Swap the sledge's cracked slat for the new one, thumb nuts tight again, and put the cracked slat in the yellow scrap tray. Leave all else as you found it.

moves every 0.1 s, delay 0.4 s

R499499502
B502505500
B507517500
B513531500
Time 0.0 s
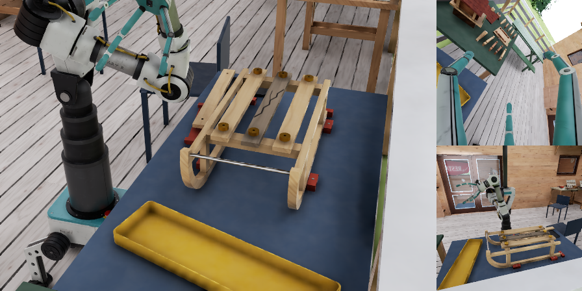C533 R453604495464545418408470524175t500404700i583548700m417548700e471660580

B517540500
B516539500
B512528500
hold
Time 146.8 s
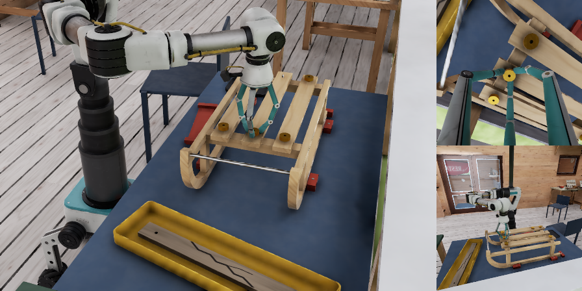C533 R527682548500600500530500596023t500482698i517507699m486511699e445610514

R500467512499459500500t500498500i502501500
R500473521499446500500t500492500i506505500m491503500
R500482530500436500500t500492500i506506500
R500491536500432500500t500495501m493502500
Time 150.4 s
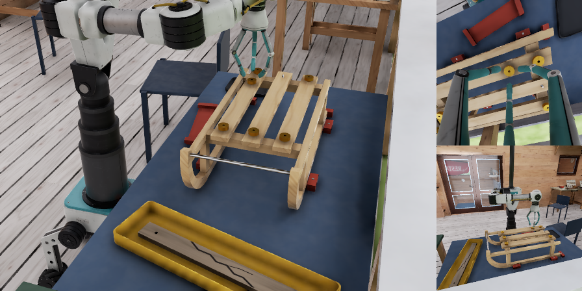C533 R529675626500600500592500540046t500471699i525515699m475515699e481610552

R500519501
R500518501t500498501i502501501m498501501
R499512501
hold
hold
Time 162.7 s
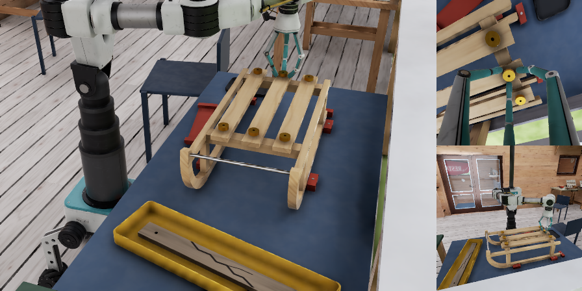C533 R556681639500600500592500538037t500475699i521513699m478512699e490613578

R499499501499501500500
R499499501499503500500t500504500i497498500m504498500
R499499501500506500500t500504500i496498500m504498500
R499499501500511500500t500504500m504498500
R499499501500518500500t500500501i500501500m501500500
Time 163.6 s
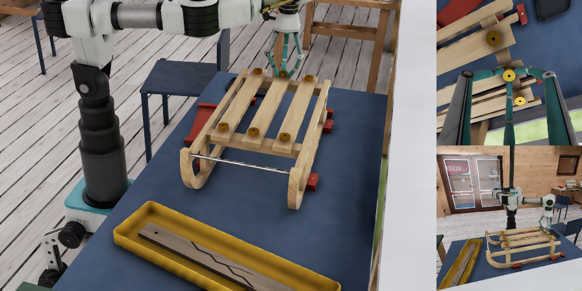C533 R556681638500600500595500533027t500480700i517510699m483511700e490613578

R499499501499571500500t500518494
R499498502499573500500
R499498502499574500500
R499498501500574499500
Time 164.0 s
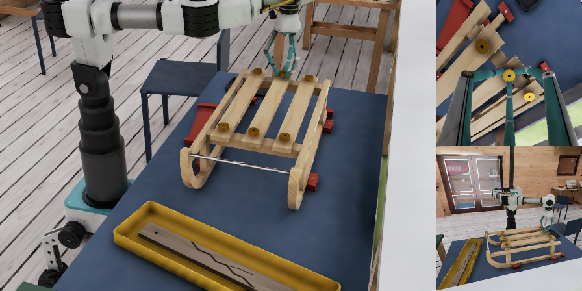C533 R556681639500600500597501477023t500482699i516509699m485510699e490613578

R499499501500575499500
R499499501500575499500t500519493i476486490m523483489
R499499501500575500500t500517494i477487491m522484490
R499498501500574500500t500520493i474486489m525482488
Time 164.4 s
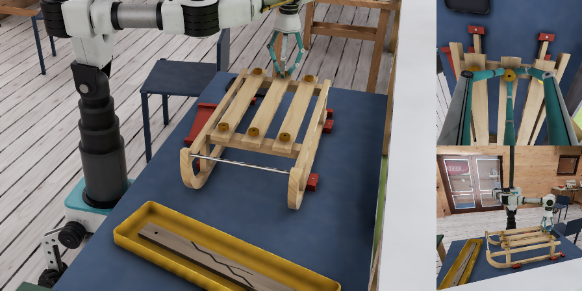C533 R556681639500600500550500414023t500482699i516509699m485510699e490613578

R499498502500574500500t500517494i477488491m521484490
R499498502500574500500
R499499502500575500500
R499499502500575500500
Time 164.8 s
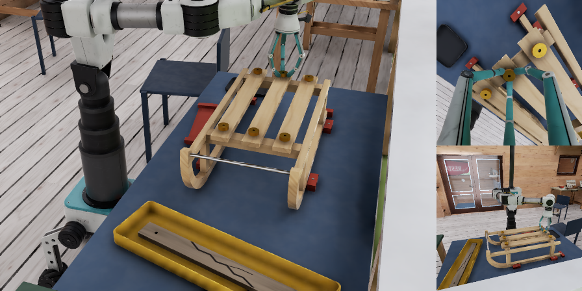C533 R556681638500600500480500402023t500482699i516509699m485510699e490612578

R499499502500575500500t500520493i474485489m525482488
R499498502500574500500t500523491i471483486m528480486
R499498502500574500500t500525490i468482484m531478484
R499498502500574500500
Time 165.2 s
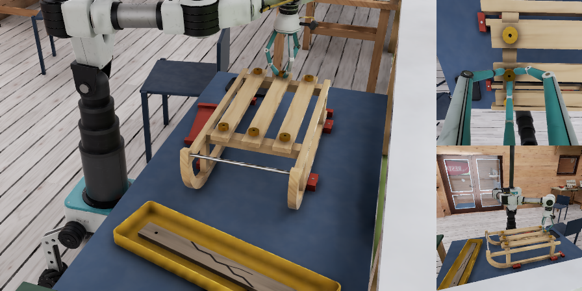C533 R556681638500600500410500457023t500482698i516509699m485510699e490612578

R499498502499575500500
R499498502499575500500
R500498502499575500500
R500498502500575500500
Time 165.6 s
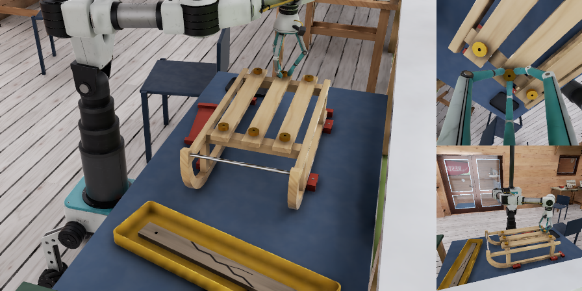C533 R556681638500600500404500527023t500482698i516509699m485509699e490612578

R500498501500575500500
R499498501500574500500
R499498501500571500500
R499498501500564500500
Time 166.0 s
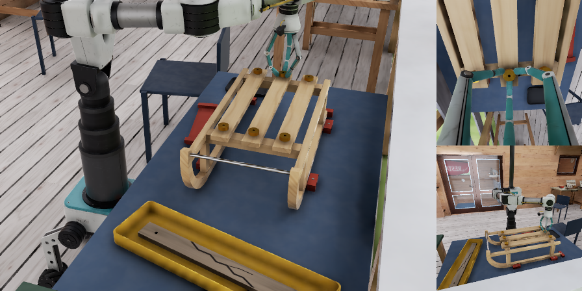C533 R556681639500600500454500589023t500482698i516509698m485509699e490612578

R499498501500546500500t500522492i471485487m526480487
Rt500517494i477489491m521484490
hold
Ri478488491
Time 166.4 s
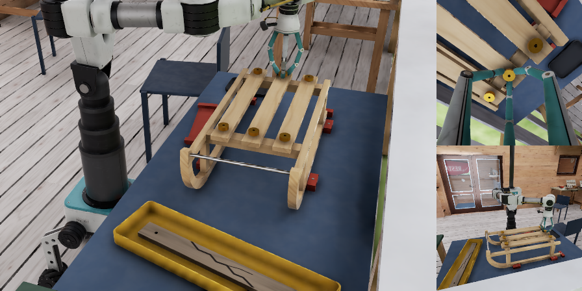C533 R556681639500600500533500595023t500482698i515508698m485509699e490612578

hold
hold
R499498501499497500500t500509497i489494496m511492496
R499498501499492500500t500500501i499500500m500500501
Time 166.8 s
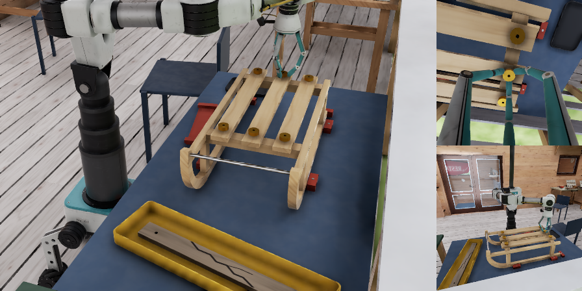C533 R556681639500600501560500580023t500481698i515509698m484508699e490611578

R499498501499479500500t500499500i501500500m499500500
R499499501500464500500t500499500i501500500m499501500
R499499501500448500500t500498499i502500499m499501499
R499500501500436500500t500497500i502501500m498502500
R499499501500429500500i502501500
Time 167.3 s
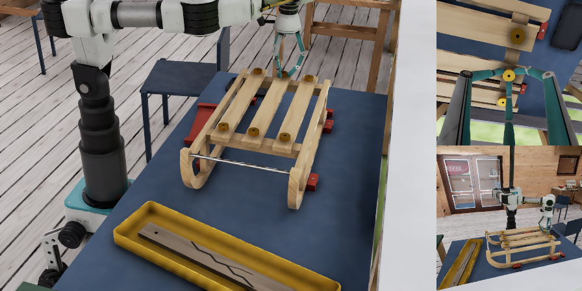C533 R556681639500600500553500585027t500480699i516510699m482509700e490611578

R499499501500426500500t500499500i502501500m497502500
R499499501500425500500t500499500i502501500
R499499501500425500500i502501501
R499499501500425500500t500499501i502501501
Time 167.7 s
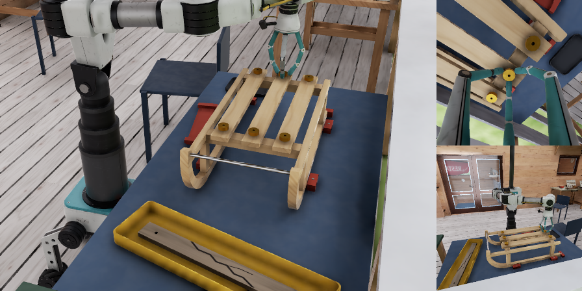C533 R556681639500600500503500600031t500477699i518511699m481510699e490612578

R499499501500425500500t500499501m500501500
R499499502500425500500
R499499502500424500500
R499499501500424500500
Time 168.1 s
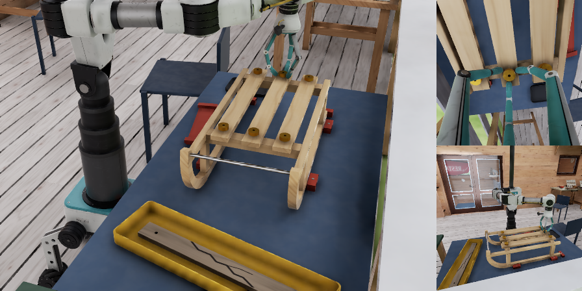C533 R556681639500600500428500570036t500476699i521512699m478512699e490612578

R499499501500424500500
R499499501500425500500
R499499501500425500500
R499499501500425500500
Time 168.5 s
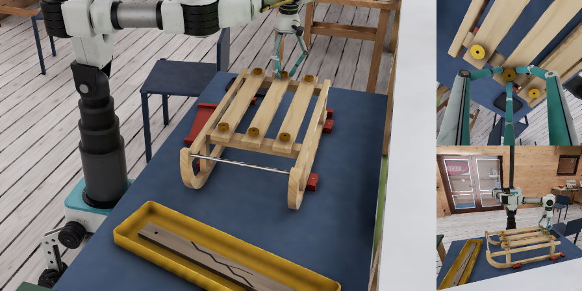C533 R556681639500600500400500494037t500475700i522513700m478513699e490612578

R499499501501425500500
R499499501501425500500
R499499501500424500500
R499499501500424500500
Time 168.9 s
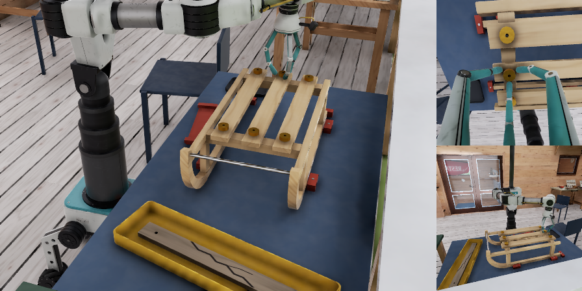C533 R556681639500600500446499416037t500475700i522513700m478513699e490612578

R499499501500424500500
R499498501500425500500
R499499501500425500500
R499499501500425500500
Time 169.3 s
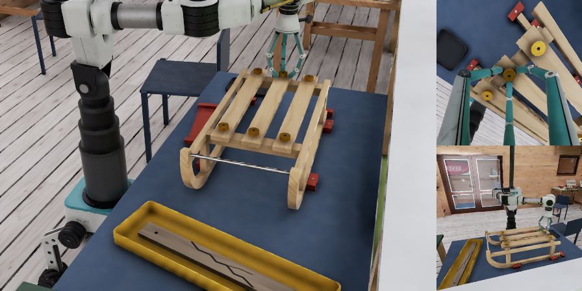C533 R556681638500600500526500403037t500475700i522513700m478513699e490613578

R499499501500425500500
R499499501500425500500
R499499501500429500500
R499499501500448500500
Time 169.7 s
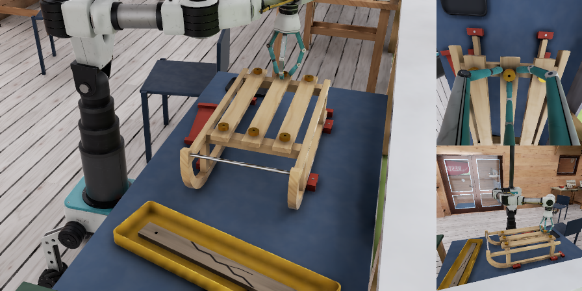C533 R556681639500600500584500445037t500475700i522513700m478513699e490613578

hold
R500499501500488500500
hold
R499499502
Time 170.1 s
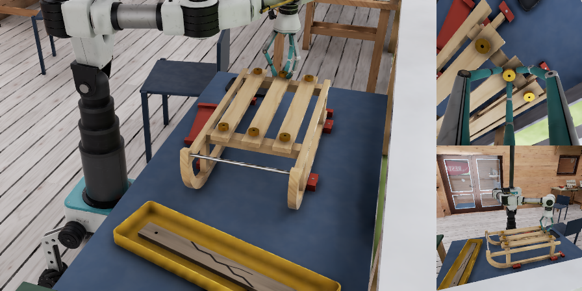C533 R556681639500600500597500523037t500475700i522513700m478513699e490613578

hold
Rt500505500i496497500m504498500
R499499501500501500500
R499499501500503500500t500505500i495497500m504497500
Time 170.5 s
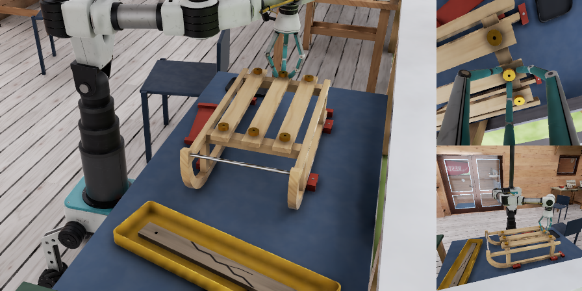C533 R556681639500600500592500539037t500475700i522513700m478513699e490613578

R499499501500505500500t500505500i496498500m504497500
R499499501500508500500t500502500i499500500m500499500
R499499501499513500500t500511496i487493495m512492495
R499499501499523500500t500521492i474485489m525485489
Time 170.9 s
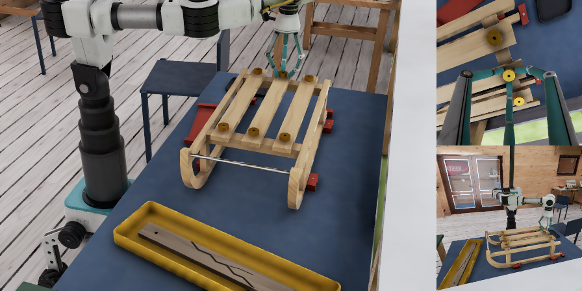C533 R556681639500600500592500538028t500479700i517510700m482511699e490613578

R500499501500536500500t500527488i466481483m533481484
R500498501500549500500m532481485
R500498501500560499500t500526490
R500498501500568500500m531480485
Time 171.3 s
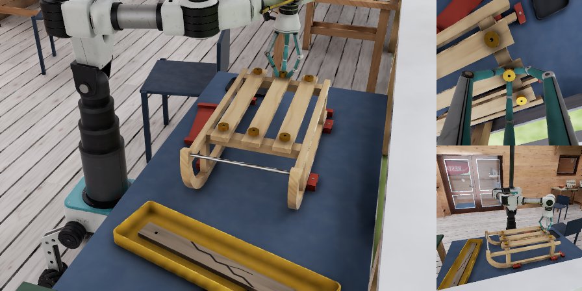C533 R556681639500600500597500526024t500482699i516509699m484510699e490613578

R499498501500572500500
R499498501500574500500
R499498501500574500500
R499498501499575500500
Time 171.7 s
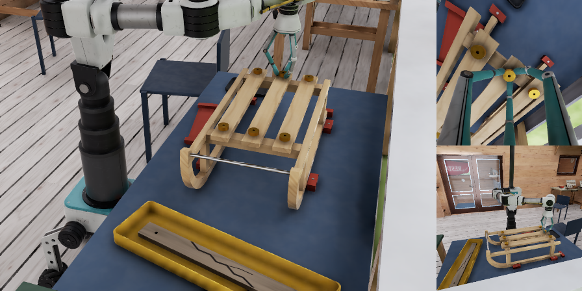C533 R556681639500600500591500458023t500482698i515508699m485510699e490613578

R499498501500575500500
R499498501500575500500
R499498501500574500500
R499498501500574500500
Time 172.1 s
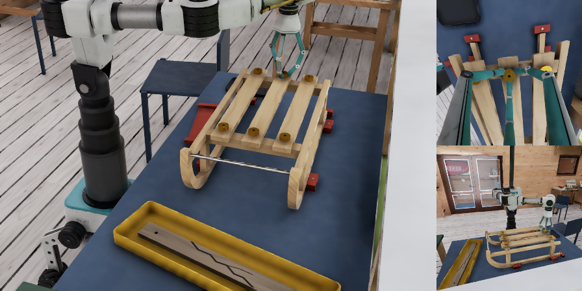C533 R556681639500600500531500405023t500483698i515509699m485510699e490613578

R499498501500574500500
R499498501500575500500
R499498502500575500500
R499498502499575500500
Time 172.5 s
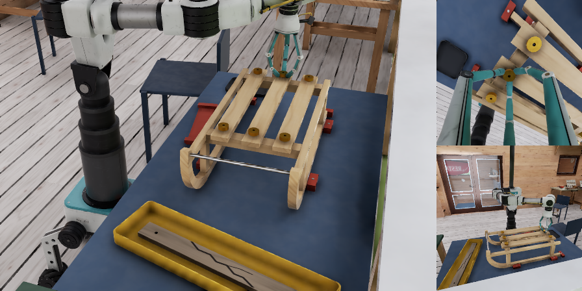C533 R556681639500600500460500408023t500483698i515509699m485510699e490613578

R499498502499574500500
R499498502499574500500
R499498502500574500500t500524491m531480484
R499498502500575499500
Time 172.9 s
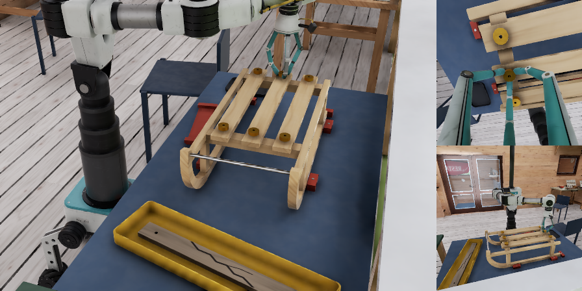C533 R556681638500600500406500467023t500483698i515509699m485510699e490613578

R499498502500575499500
R499498502500575500500t500525491i465483484m531480485
R499498502500574500500e500496502
R499498502500574500500
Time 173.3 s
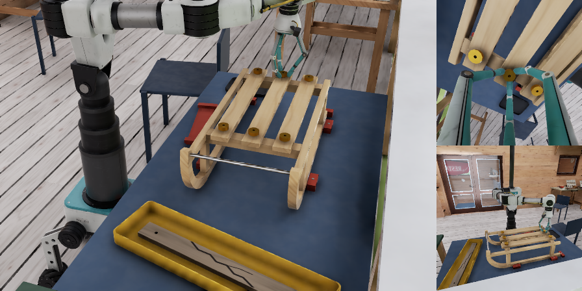C533 R556681638500600500411500546023t500482698i516508699m485510698e490612578

R499498502500574500500
R499498502500573500500
R500498502500569500500
R500498502500556500500
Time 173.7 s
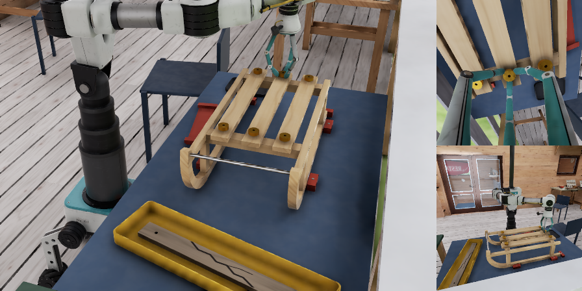C533 R556681638500600500484500599023t500482698i515509699m485510698e490611578

R500498502500535500500
hold
hold
hold
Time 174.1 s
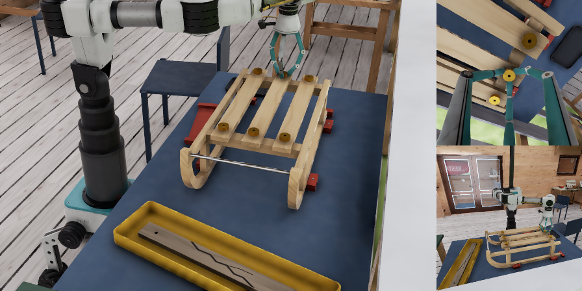C533 R556681639500600500553500585023t500482698i515509699m485509698e490611578

hold
R499498501499497500500t500519494i474486489m524485490
R499498501499491500500t500507498i491495497m508495497
R499498501500478500500t500499500i501500500m500501500
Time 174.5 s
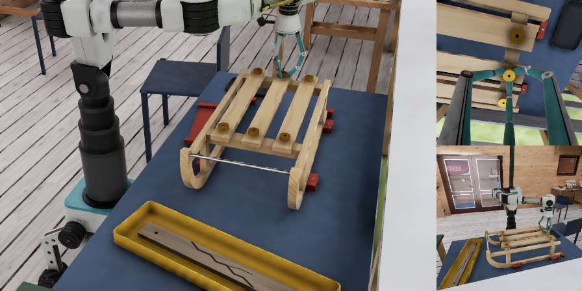C533 R556681639500600500560500580023t500482698i515509699m485509698e490611578

R499498501500464500500t500499500i501500500m499501500
R500499501500448500500t500499500i502501500m499501500
R499499501500436500500t500498500i502501500m499501500
R499500501500429500500t500497500i503501500m498502500
R499499501500426500500
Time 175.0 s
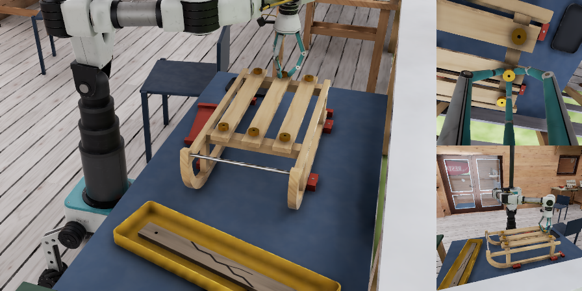C533 R556681639500600500544500590027t500480699i517510699m483510699e490611578

R499499501500425499500i503501500m498501500
R499499501500425499500t500499500i502501500m498501500
R499499501500425500500
R499499501500425500500
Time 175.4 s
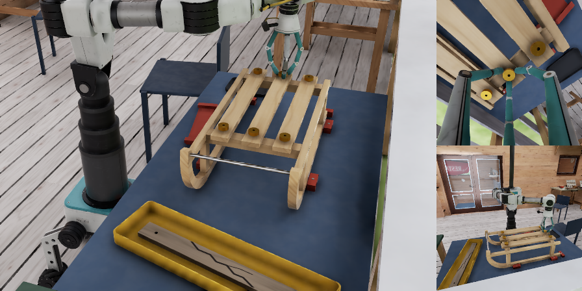C533 R556681639499600500473500596033t500477699i520511699m480511699e490611578

R499499501500425500500t500499500
R499499501500424500500i500501500
R499499501500424500500
R499499501500424500500
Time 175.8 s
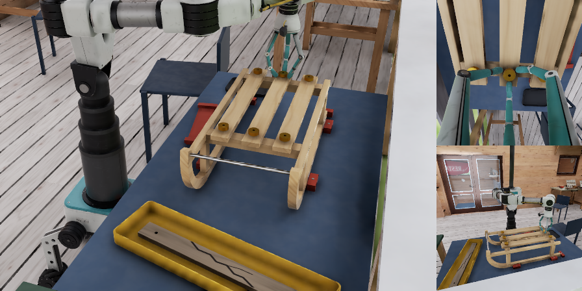C533 R556681639500600500411500545037t500476699i522512699m479512699e490612578

R499499502500425499500
R499499501500425499500
R499499501500425500500
R499499501500425500500
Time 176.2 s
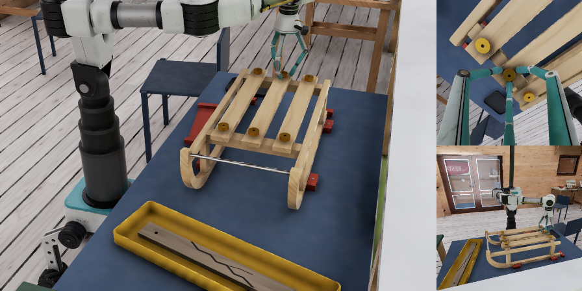C533 R556681638499600500404500473037t500475699i521513699m479512699e490612578

R499499501500425500500
R499499501500424500500
R499499501500424500500
R499499501500424500500
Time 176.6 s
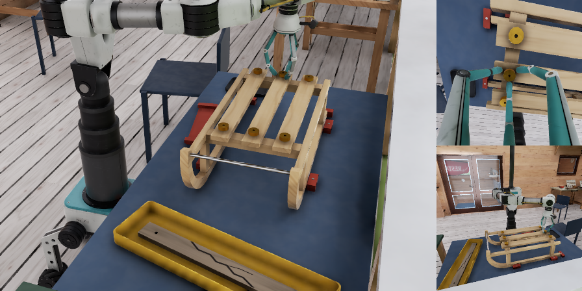C533 R556681639500600500464500407037t500475699i521513699m479512699e490612578

R499499502500425500500
R499498501500425500500
R499498501500425500500
R499499501500425500500
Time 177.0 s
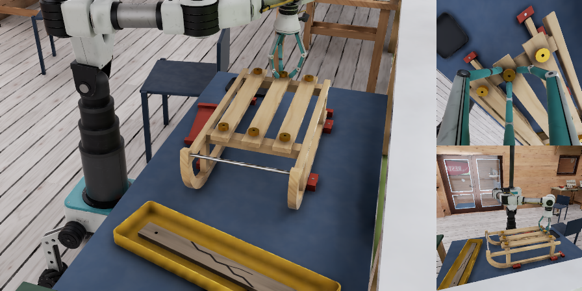C533 R556681638500600500536500407037t500475699i521513699m479512699e490613578

R499499501500425500500
R499499501500429500500
R499499501500448500500
hold
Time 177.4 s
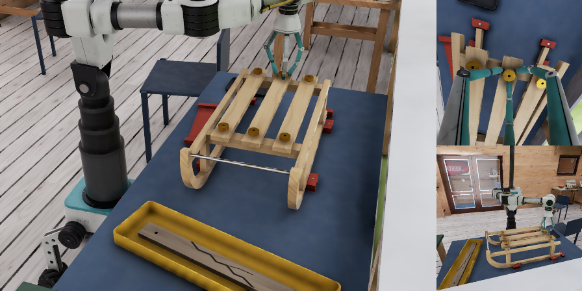C533 R556681639500600500593500464037t500475699i521513699m479512699e490613578

R499499501500488500500
hold
hold
hold
